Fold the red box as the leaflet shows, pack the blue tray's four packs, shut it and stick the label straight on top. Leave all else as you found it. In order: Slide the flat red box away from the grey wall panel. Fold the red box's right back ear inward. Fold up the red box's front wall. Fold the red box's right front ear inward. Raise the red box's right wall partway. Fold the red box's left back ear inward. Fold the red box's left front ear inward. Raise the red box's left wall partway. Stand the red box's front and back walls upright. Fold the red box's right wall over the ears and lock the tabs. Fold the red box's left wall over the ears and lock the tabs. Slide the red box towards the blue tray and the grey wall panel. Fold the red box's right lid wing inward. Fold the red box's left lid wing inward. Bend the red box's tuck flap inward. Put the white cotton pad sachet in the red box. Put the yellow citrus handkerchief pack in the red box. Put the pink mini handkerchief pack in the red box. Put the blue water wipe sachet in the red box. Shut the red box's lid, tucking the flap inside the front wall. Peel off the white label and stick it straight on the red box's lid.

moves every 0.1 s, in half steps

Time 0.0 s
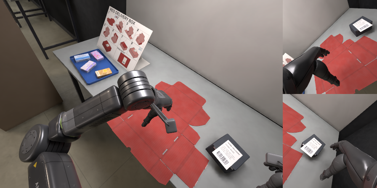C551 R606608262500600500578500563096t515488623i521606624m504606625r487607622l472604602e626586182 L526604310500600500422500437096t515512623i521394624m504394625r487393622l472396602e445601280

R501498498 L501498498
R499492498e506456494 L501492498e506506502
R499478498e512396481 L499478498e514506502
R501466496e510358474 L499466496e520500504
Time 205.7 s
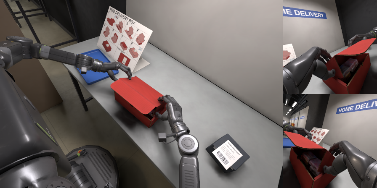C551 R536628335462567563515437576051t515513624i520579625m504580625r488581621l472582609e536611212 L493627373568567470427563475039t514479624i521425626m504425625r487429621l473427609e366606393

hold
R503496497t501497501i500506500m500506500r500505500l500506500 L494496505t501504501i500499500m500498500r500498501l500498500
R509492492t501489500i501513500m500511500r500511500l501508499 L481488515t501513501i500490501m500489501r500487502l499488500
R517486484t501482499i501517500m500516500r500515500l501511498 L470476524499498502500t501523500i500481500m500479500r500474501l499477497
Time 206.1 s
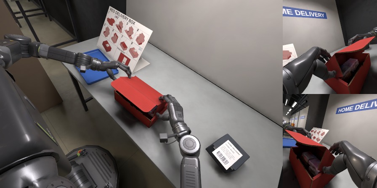C551 R537627335461567563515437576066t516507625i521588626m504587626r488588622l473589609e536610211 L491626375568567470427563474054t515487625i521417627m504418626r487422623l472420610e364604393

R523482480499500502500t500478498i500518500m500517500r500514500l500511496 L467468527500494506500t500523499i500479499m500478499r501478500l499476495
R527482479498500501500t499483498m500516500r500516500l499512495 L472458523498490514500t500516499i500484498m500486499r501484498l500485495
R526488485495498503500t499492499i500507499l499510495 L479446521494486519500i500493499r500492498
R523496492492498506500i500505498 L482436519492482525500
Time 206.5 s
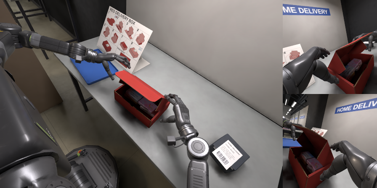C551 R542624331460568561516439578096t515487623i521603625m504605626r488606622l472602603e536608209 L486618380563573473423555467092t515507624i521399625m504400625r488400622l472400605e360593395

R523500499487496509500i500504498 L481430521493478531500
R529502502484496510500i500502499 L482426519492476533500
R534502504479494513500 L484424518492476533500
R537504503477494514500 L495426509492478533500
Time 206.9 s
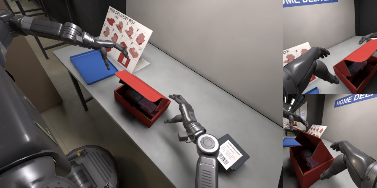C551 R547625331453571552517450585096t515488623i521606624m504606626r488607622l472602603e539606213 L482604384550584479420536452092t515507624i521399625m504400625r487399621l472400604e360580398

R539502503477494514500e522480538 L512430495493480536500
R541504504477494514500 L536436478497482539500
R540502506477494514500 L558444459498484539500
R541504504477494514500 L575448447500486540500
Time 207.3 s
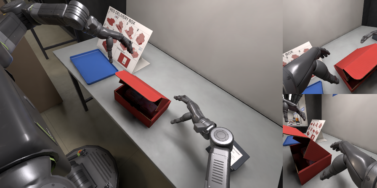C551 R554626331443573539518465592096t515488623i521606624m504606626r488607622l473602603e543603221 L489593379530593481420514442092t515507624i521399625m504400625r487399621l472400604e379572403

R538504505479494513500 L583452440500486540500e676426499
R533506508482496511500e505492531 L585456434500486540500e672420477
R521508515484496510500e510494549 L585462428499488537500e668426457
R506516527488496507500 L585474421497488537500e658442442
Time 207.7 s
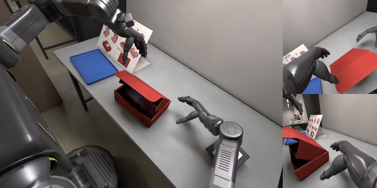C551 R560628333436572528517478596096t515488623i521606624m504606626r488607622l473602603e545602231 L505585366506598482424493436092t515507624i521399625m504400625r487399621l472400604e412558399

R493520542 L584482417496488534500e651446425
R483532549498500501500 L582494416494488532500
R478532552 L580494416495488530500
R480530544 L571496425494490525500
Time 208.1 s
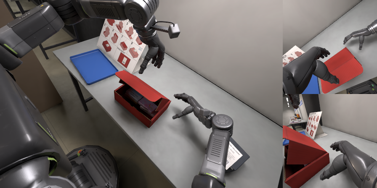C551 R558634342435571526517480596096t515488623i521606624m504606626r488607622l473602603e545604241 L520584350486597479433475430092t515507624i521399625m504400625r487399621l472400604e440549383

R484522533 L554498441496492520500e580482418
R490512520 L534498464499494510500e547484443
L513496483e519486470
R495498503 L499496496500500500500
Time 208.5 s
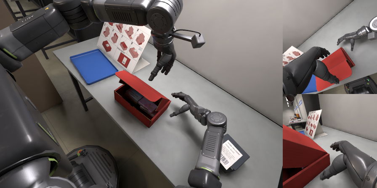C551 R557637346435572526517480596096t515488623i521606624m504606626r488607622l473602603e544606245 L527584343479595477438469428092t515507624i521399625m504400625r487399621l472400604e451546371

L496498501
hold
hold
hold
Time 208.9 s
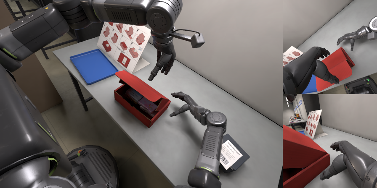C551 R557637346435572527517480596096t515488623i521606624m504606626r488607622l473602603e544606244 L527584343479595477437469428092t515507624i521399625m504400625r487399621l472400604e451546371

hold
L495496503
hold
hold
L498498499
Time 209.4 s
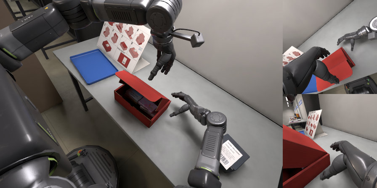C551 R557637346435572527517480596096t515488623i521606624m504606626r488607622l473602603e544606244 L526584343479595477437469429092t515507624i521399625m504400625r487399621l472400604e450546371

hold
hold
hold
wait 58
R484506504 L493508496
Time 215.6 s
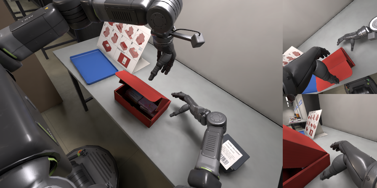C551 R557637346436572527517480596096t515488623i521606624m504606626r488607622l473602603e544606244 L527584343479595477437469428092t515507624i521399625m504400625r487399621l472400604e451546371

R469518507 L488520490498500501500
R455528509 L481538480
R453528511 L477552474495498503500
R456524507 L473564467494498505500
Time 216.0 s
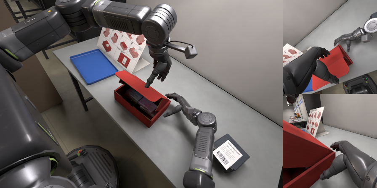C551 R549642348435572526517480596096t515488623i521606624m504606626r488607622l473602603e543609243 L523592339478594475438467429092t515507624i521399625m504400625r487399621l472400604e450550373

R465516504 L469570463
R482508499 L465572458497500503500
L462572455e501530509
R496498499i500499501 L469552465503500497500
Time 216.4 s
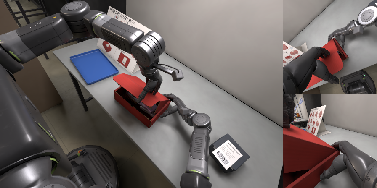C551 R546644348436572527517480596096t515488623i521607623m504606626r488607622l473602603e542610242 L517606331477594473439465429093t515507624i521399625m504400625r487399621l472400604e451557375

L479534479506500494500
L488522490514500488500
Ri500498501 L493520496520500481500
L493520496528500477500
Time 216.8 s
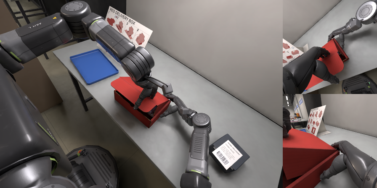C551 R546644348435572527517479596096t515488623i521607624m504606626r488607622l472602603e542610242 L516611329486598484436479426092t515507624i521399625m504400625r487399621l472400604e450557376

Ri500497501 L493520496531500474500
L494522494531500474500
L494522494530500476500e515502484
L495518496522500482500m499499501e516516488
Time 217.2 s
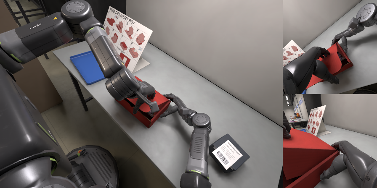C551 R546644348435572527517479596096t515488623i521606624m504606626r488607622l472603603e542610242 L516616329503600504435506424092t515507624i521399625m504400625r487399621l472400604e452556373

L496512499514500488500e509522497
L502508507501500498500
L508508515494500506500m500501500
L509504517492500506500i500501501
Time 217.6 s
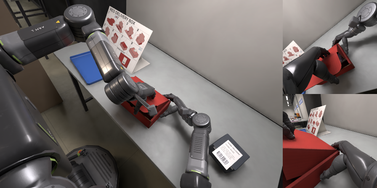C551 R546644348435572527517480596096t515488623i521606624m504606626r488607622l472603603e542611242 L517617331504600506435507425094t515508624i521399625m503399626r487399621l472400604e453559373

Ri501498500 L509506513498500501500
L507512511506500494500t500497501
R498498499500498500500i501497501 L507520511517500486500t500495501e511522493
Ri501494502 L507526512525500480500t500493502e512536493
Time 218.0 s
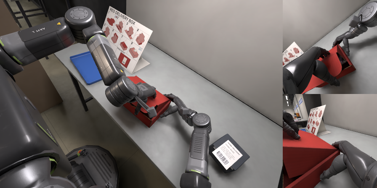C551 R546644348435572526517480596096t515488623i520608623m504606626r488607622l472603603e542611242 L519619332511599512435516426096t515513623i521399626m503399625r487399621l472400604e453561373

R496496501i502491503 L506528514525500478500t500490502i500502500e516550490
Ri502489503 L507528517522498482500t500489503m501501500e510542495
Ri502488504 L509526517517498486500t501487503m501502500e507538496
Ri502487504 L509516517506498495500t500487503e499530504
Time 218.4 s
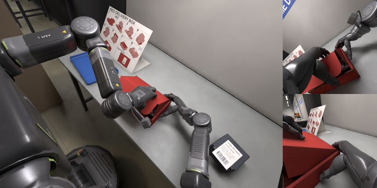C551 R546644348435572526517480596096t515488623i520607623m504606626r488607622l472603603e542610243 L521623335523594526438535429096t515512623i521398625m504398625r487399621l472400604e456568371

Ri503486504 L509510517495500503500t501486504i500504501m500503501e492528512
R492498498501498498500i503485504 L511504520483500514500t500485504m500504501
L512504522475500522500i500506501m500505501r500501501
L518506531469498526500t501482504m500507501
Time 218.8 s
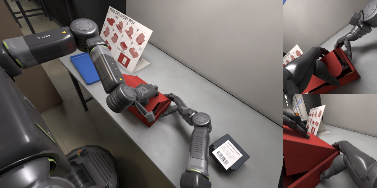C551 R546644348436572527518480596096t515488623i520605624m504606626r488607622l472603603e542610243 L523623337516597518436524427096t515512623i521396624m504396624r487397621l472400604e454571374

L522514536467498527500t501480504i500509502m500508502
Ri504486504 L524516537469498526500t501481504i500508502m500508502r501502501
L521520534472500525500t501480504i500509503r501503501
Ri503487503 L515520526478500518500i500508503m500508502
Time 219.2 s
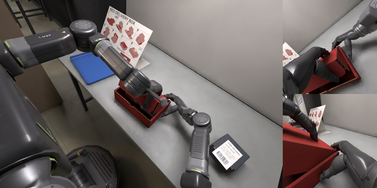C551 R546644349436572527517480596096t515488623i522601626m504606626r488607622l472603603e542610242 L527624342502600502434503425085t515501626i521401626m504401625r488400622l472400604e452573377

L507516517e497522503
Ri501491502 L497520503501498498500t500492501i500504501r499499499e500522500
Ri501491502 L490532497511498491500t500494500m500503501
R494500498i501490502 L488538492516500488500t500495500i500503500m500502501
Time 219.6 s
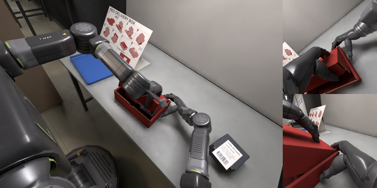C551 R546644348436572527518480596096t515488623i522602625m504606626r488607622l472603603e542610242 L527627342506600507435509425083t515500626i521402626m504402626r487399621l472400604e452575377

L486538492514500488500t500496500i500502500
L486532492508500494500t500497501m500501501
L488526492t500498501i501501500
Ri500491502 Lt500499500
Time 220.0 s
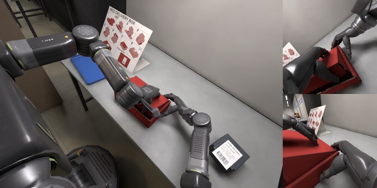C551 R546644348436572527517480596096t515488623i522601626m504606626r488607622l472603603e542610242 L526630341513598514435519426090t515504625i521400625m504399625r487399621l472400604e453577376

L492516500494498506500t500498500
Lm500504501
Lt500497501i500503501
hold
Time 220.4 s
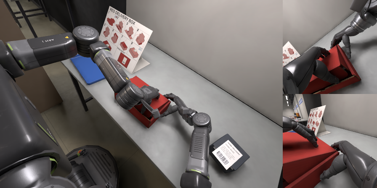C551 R546644348436572527517480596096t515488623i521601625m504606626r488607622l472603603e542610242 L526631341511598513436518426093t515507624i521400625m505399625r487399621l472400604e453578376

Lt500496501
L497506503m499505501
Lm499505500
Lt500494501
Lm499505500
hold
Lm499506501
Ri500491502 Li500502501
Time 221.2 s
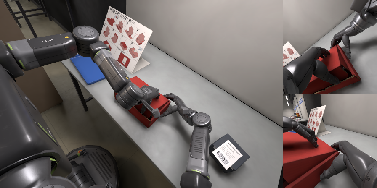C551 R546644348436572527517479596096t515488623i521601625m504606626r488607622l472603603e542610242 L526631341511599513435517426094t515508624i521400625m504399625r487399621l472400604e453578376

Lt501493501
hold
Lt501493502i500502500
hold
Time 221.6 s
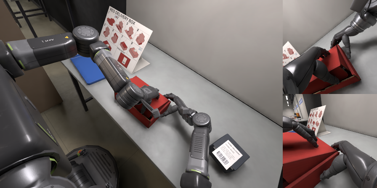C551 R546644348436572527517479596096t515488623i521601625m504606626r488607622l472603603e542610242 L526631340511599513435517426093t515508624i521400626m504399625r487399621l472400604e452578376

Lt500493502
Lm499507501
Lt500492501
hold
hold
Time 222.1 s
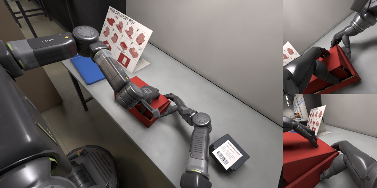C551 R546644348436572527517479596096t515488623i521601625m504606626r488607622l472603603e542610242 L526631341511599513435517426092t515506624i521400625m504399625r487399621l472400604e452578376

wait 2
Lm499507501
Ri501491502 Lt501494502
hold
Lm499508501
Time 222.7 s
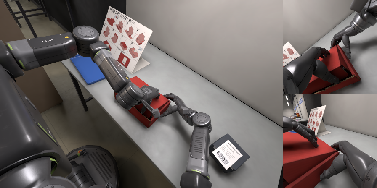C551 R546644348436572527517479596096t515488623i521601625m504606626r488607622l472603603e542610242 L526631340511599513435517426093t515507624i521400625m504399625r487399621l472400604e453578376

Lm499508501
Li499502501
hold
hold
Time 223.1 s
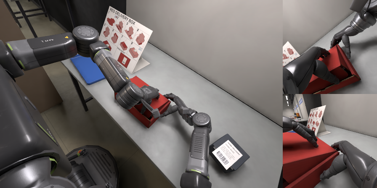C551 R546644348436572527517479596096t515488623i521601625m504606626r488607622l472603603e542610242 L526631340511599513435517426093t515507624i520399626m504399625r487399621l472400604e452578376

Lt500492501i500502500
Lt501496501i500498499m500505501r500496500l500498499
L494506500494498505500t501499501i500495499m500502502r500494500l500496498
L489506495492498506500t501500500m500500502
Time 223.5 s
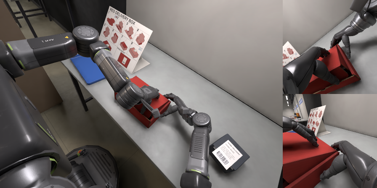C551 R546644348436572527517479596096t515488623i521601626m504606626r488607622l472603603e542610242 L525631340511599512435516426096t515509624i521396625m504397626r487394621l472397603e452578376

L489510495489500509500t500499500i500496499m499500502
L491512495485500514500t501500500i500499500m499501501
Ri501491502 L494516498480500517500t500503499
L494516498478498518500t500504499
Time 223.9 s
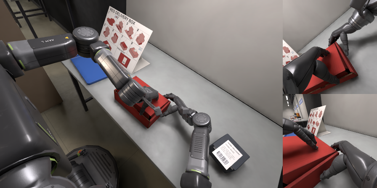C551 R546644348436572527517479596096t515488623i522598626m504606626r488607622l472603603e542610242 L524633339503600504434505425096t516509624i521395624m503396626r487393621l472396602e452579376

L494518500483498514500t499503499m500501501
L496516501489500509500
Ri499494501 L496512501494500505500m500501500
Ri499495501 Lm500501500
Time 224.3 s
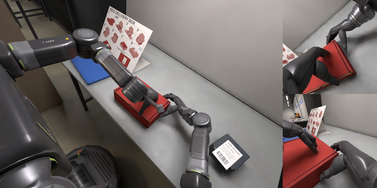C551 R546644348436572527517479596096t515488623i521598626m504606626r488607622l472603603e542610242 L524634339499600499434498425096t515512623i521395624m504395626r487393621l472396602e451581377

Lm501500500
hold
Ri500495501
hold
Ri500496501 Lm500500501
hold
Lm500499500
Ri499496501
Ri499497500
hold
Ri500498500
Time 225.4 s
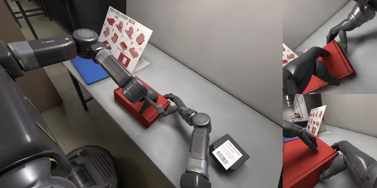C551 R546644348436572526517480596096t515488623i520599626m504606626r488607622l472603603e542610242 L524635339499600499435498424096t515512623i521395624m504394625r487393621l472396602e452581376

Ri500497501 Lm501499501
hold
Lm501498501
hold
Ri501497501
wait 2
Ri500497500
Ri500498500
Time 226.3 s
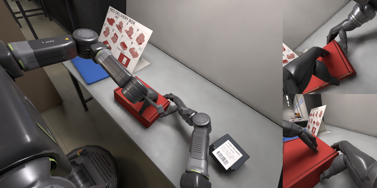C551 R546644348436572526517480596096t515488623i521599626m504606626r488607622l472603603e542610242 L524635339499600499435499424096t515512623i521395624m504394625r487393621l472396602e452581376

hold
Lm500497500
hold
Ri501497501
hold
hold
Lm501497500
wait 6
Ri500497500
hold
Lm501496500
Ri500495502
Ri500494502
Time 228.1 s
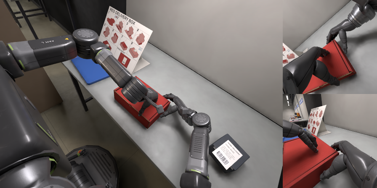C551 R546644348436572526517480597096t515488623i521599626m504606626r488607622l472603603e542610242 L524635338499600499435498424096t515512623i521395624m504394625r487393621l472396602e452581376

Ri500495501
Ri500496501
Ri501497500
Ri501498500
hold
